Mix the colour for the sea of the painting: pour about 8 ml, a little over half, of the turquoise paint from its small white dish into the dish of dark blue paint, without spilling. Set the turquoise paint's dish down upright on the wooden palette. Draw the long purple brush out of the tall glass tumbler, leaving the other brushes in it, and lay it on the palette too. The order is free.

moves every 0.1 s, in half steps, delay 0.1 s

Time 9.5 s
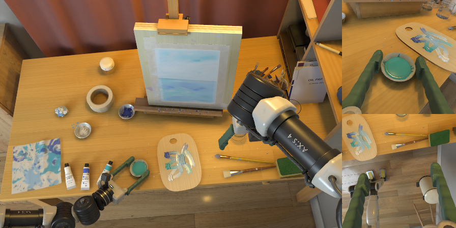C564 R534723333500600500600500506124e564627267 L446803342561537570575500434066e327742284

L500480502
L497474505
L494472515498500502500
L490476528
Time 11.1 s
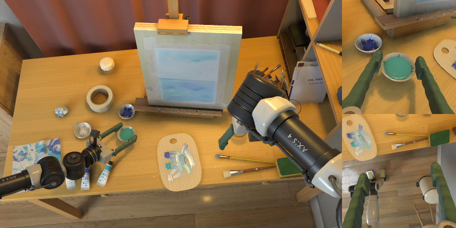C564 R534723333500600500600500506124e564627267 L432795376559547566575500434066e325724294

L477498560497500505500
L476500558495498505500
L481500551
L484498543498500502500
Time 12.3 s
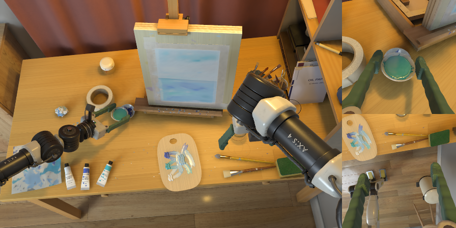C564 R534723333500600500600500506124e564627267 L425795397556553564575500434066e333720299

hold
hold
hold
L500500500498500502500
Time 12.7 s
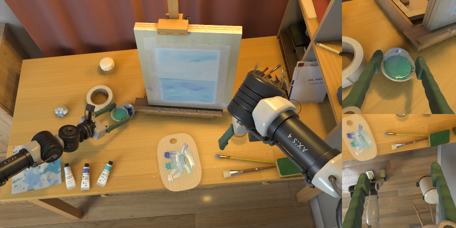C564 R534723333500600500600500506124e564627267 L425795397556553564575500434066e333720299

L500500500497500505500
L502500502493500507500
L502500502489500510500
L502498502486500512500
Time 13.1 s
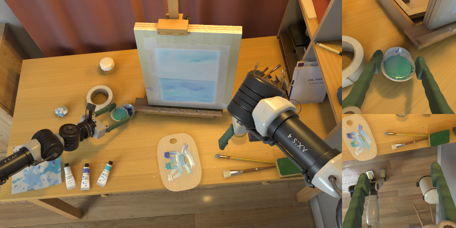C564 R534723333500600500600500506124e564627267 L425795397555556562575500434066e334718299

L502498500484500515500
L500498502484500515500
L502500502484500515500
L503500504484500515500
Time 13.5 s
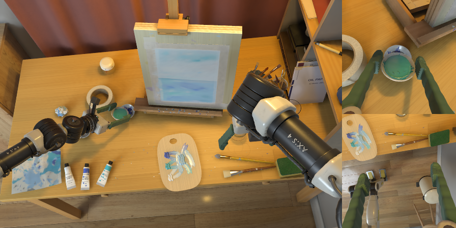C564 R534723333500600500600500506124e564627267 L425795397549567556575500434066e340712303

L502500502482500515500
L502498502482498515500
L502500502484498515500
L502500502486500514500
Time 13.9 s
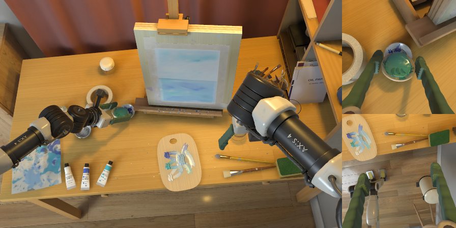C564 R534723333500600500600500506124e564627267 L426795398542578547575499434066e350706306

L502498502488500512500
L500496502491500509500
hold
L500500498498500502500
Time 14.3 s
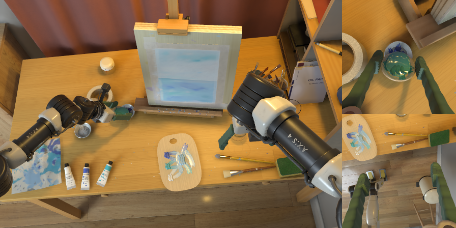C564 R535723333500600500600500506124e564627267 L426795398535585539575500434066e362703307

hold
hold
hold
hold
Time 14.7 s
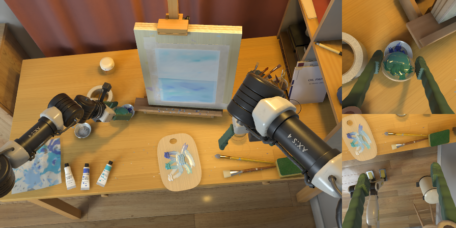C564 R534723333500600500600500506124e564627267 L426795398534586539575500434066e364703307

hold
hold
hold
hold
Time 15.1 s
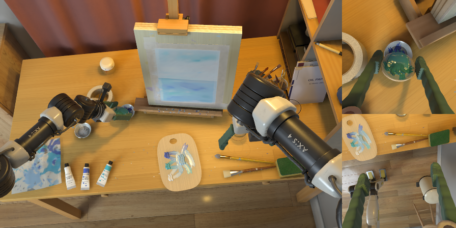C564 R535723333500600500600500506124e564627267 L426795398534586539575500434066e364703307

hold
hold
hold
hold
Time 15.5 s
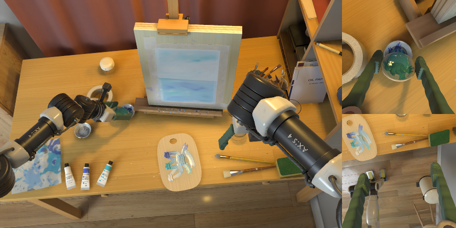C564 R535723333500600500600500506124e564627267 L426795398534586539575500434066e364703307

hold
hold
hold
hold
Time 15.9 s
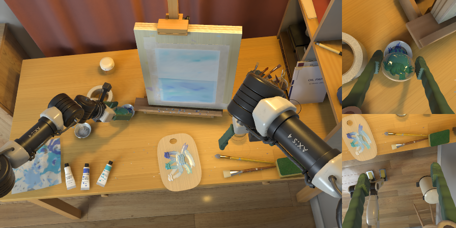C564 R535723333500600500600500506124e564627267 L426795398534586539575500434066e364703307

hold
hold
hold
hold
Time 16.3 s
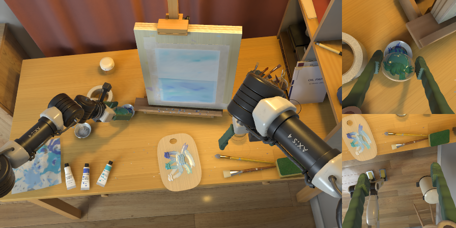C564 R535723333500600500600500506124e564627267 L426795398534586539575500434066e364703307

hold
hold
hold
hold
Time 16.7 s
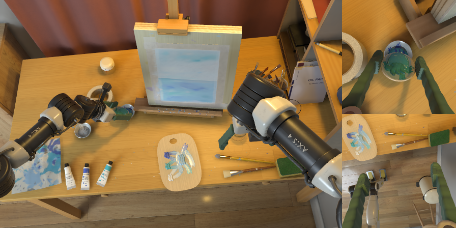C564 R535723333500600500600500506124e564627267 L426795398534586539575500434066e364703307

hold
hold
hold
L500500502504500497500
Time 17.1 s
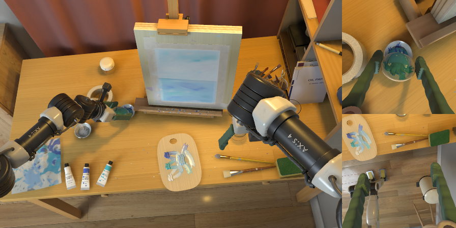C564 R535723333500600500600500506124e564627267 L426795398534586539575500434066e364703307

L500502502507500493500
L498504500514500488500
L498502500520500483500
L498500500523500478500
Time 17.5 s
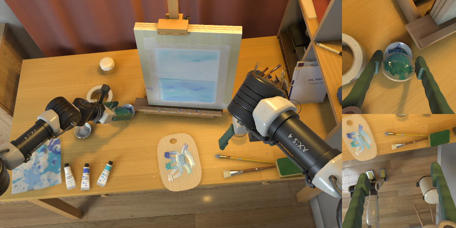C564 R535723333500600500600500506124e564627267 L426795398538582543575500434066e357705306

L500500500523500476500
L500502500523500478500
L500502500525502478500
L500502498525502478500
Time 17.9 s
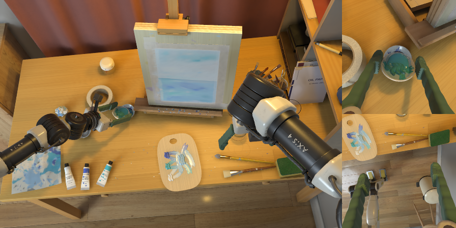C564 R534723333500600500600500506124e564627267 L426796398549567556575500434066e341712303

L500502498525500478500
L500500500523500478500
L500500500521500481500
L498500500518500485500
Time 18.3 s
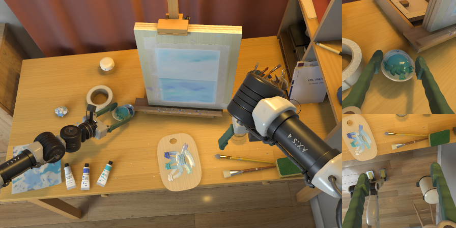C564 R534723333500600500600500506124e564627267 L426796398558549565575500434066e334723298

L500500498513500490500
hold
L500500500
hold
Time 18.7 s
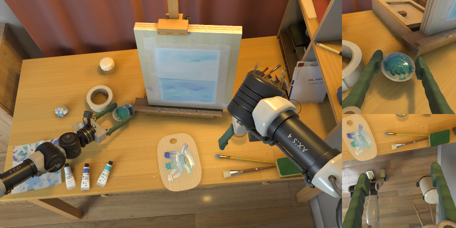C564 R534723333500600500600500506124e564627267 L426796398561538569575500434066e333729295

hold
hold
hold
L505500493
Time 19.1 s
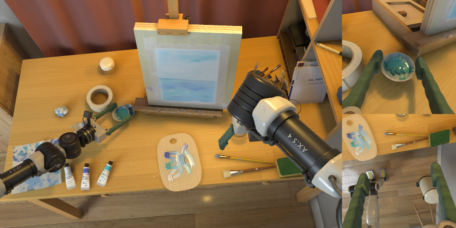C564 R534723333500600500600500506124e564627267 L426796398561538569575500434066e333729295

L512500486
L524500472
L537500460e498502500
L549500446e500504500
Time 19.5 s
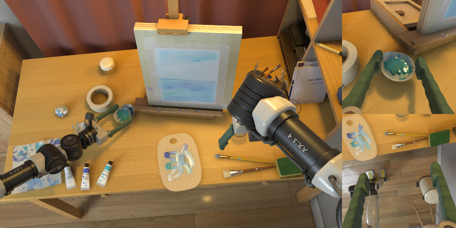C564 R534723333500600500600500506124e564627267 L428796395561538569575500434066e333729294

L557498435500500498500e504508497
L562498428
L564500426
L564502426
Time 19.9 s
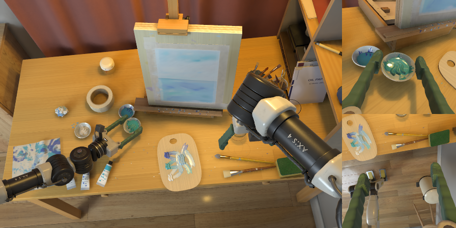C564 R534723333500600500600500506124e564627267 L440796382561538570575500434066e333731294

L564502426
L566500428
L566500428
L566498428
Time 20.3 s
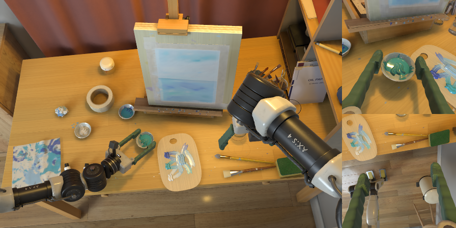C564 R534723333500600500600500506124e564627267 L453796366561538569575500434066e338735292

L564500426e540518496
L564500426
L564500428
L564500428
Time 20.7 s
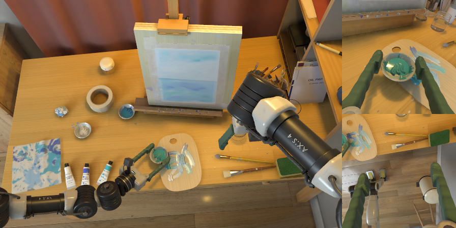C564 R534723333500600500600500506124e564627267 L467796350561538569575500434066e346740291

L560502430
L552506440
L543512451
L531518465
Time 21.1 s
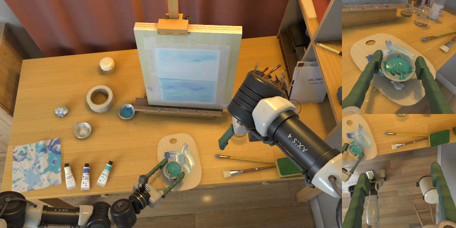C564 R535723333500600500600500506124e564627267 L480796336561538569575500434066e357745289

L519520477
L508518489
L503516495
L500510500
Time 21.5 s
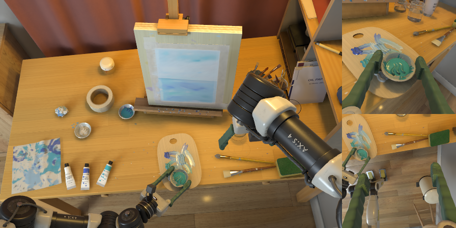C564 R535723333500600500600500506124e564627267 L485800331561537570575500434066e362748286

hold
L500502502
hold
hold
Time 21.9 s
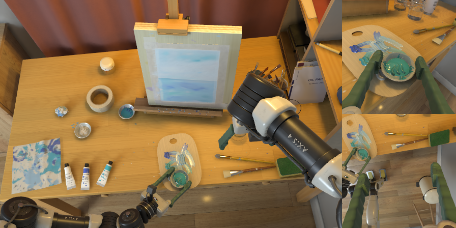C564 R534723333500600500600500506124e564627267 L485802331561537569575500434066e363749286

hold
hold
hold
hold
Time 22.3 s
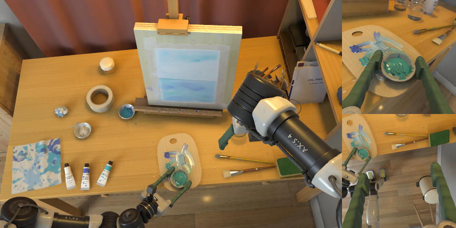C564 R534723333500600500600500506124e564627267 L485802331561537569575500434066e363749286

L500502500500500500524
hold
hold
hold
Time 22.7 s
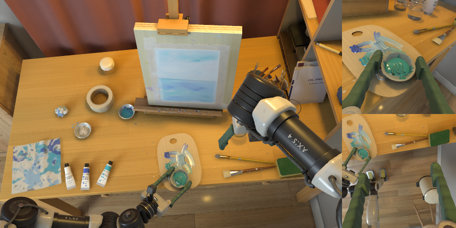C564 R534723333500600500600500506124e564627267 L485802331561537569575500434071e363749286

L500498500
hold
hold
L495494497
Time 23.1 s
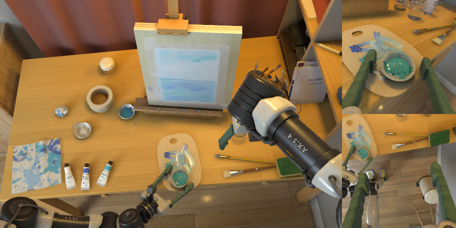C564 R534723333500600500600500506124e564627267 L485802331561537569575500434090e363749286

L493488491
L483478482
L474466476
L460456474e461476520
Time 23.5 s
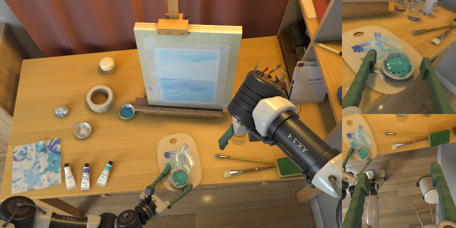C564 R535723333500600500600500506124e564627267 L483799329561537569575500434090e361748286

L446450476
L433446482
L423448485
L415448488
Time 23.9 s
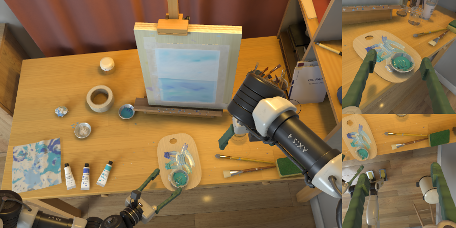C564 R535723333500600500600500506124e564627267 L472789323561538569575500434090e350743290

L416448490
L424452491e430464502
L434460492
L453470495
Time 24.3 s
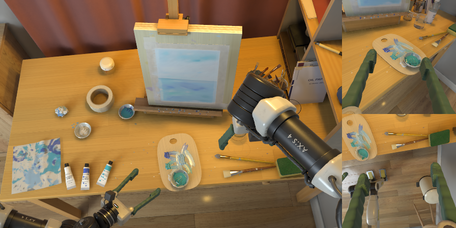C564 R534723333500600500600500506124e564627267 L455778321562538569575500434090e333735291

L469480498
L486490500
hold
hold
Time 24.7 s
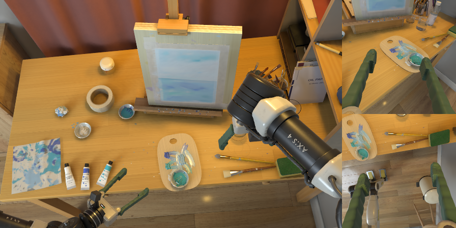C564 R534723333500600500600500506124e564627267 L447773320562537569575500434090e326732291

hold
hold
R507500503508500499496
R514502510518498497482
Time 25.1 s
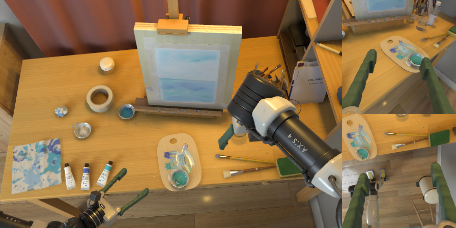C564 R534723333500600500600500506124e564627267 L447773320561537569575500434090e326732290

R527504518532496497500 L500500500
R539504529548496495460
R548506539560494493500e574540414
R553506547564494493500e574554412
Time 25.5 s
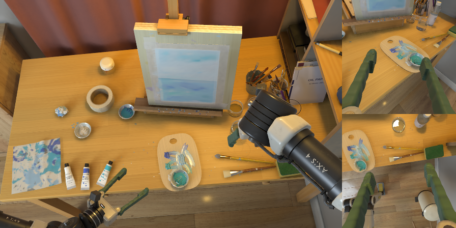C564 R540724337502597522600496508094e574632258 L447774320561537569575500434090e326732290

R552506551563494491471e571572423
R551508557561494491500e561578436
R552510561557494489460e554582443
R548512566553494490472e552608458
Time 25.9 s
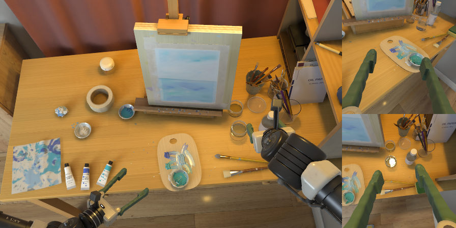C564 R550726348505578563599486509059e589645242 L447773320561537569575500434090e326732290

R547516572547494489500e550638470
R545518572541496488493
R533518558527498490500
R518512542517498493500
